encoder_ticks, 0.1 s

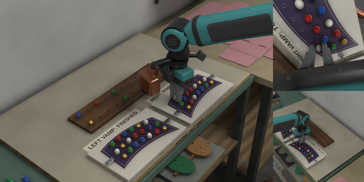R joints -33 -9 121 0 68 -61, 463 261 848, 0 0 -100, -100 -7 0, 18. Camera -405 901 1648, 70 -40 -59, -51 -86 -3
1671,1946,3422,2046,2824,1353,18

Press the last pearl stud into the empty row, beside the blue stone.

1671,1941,3412,2046,2839,1353,28
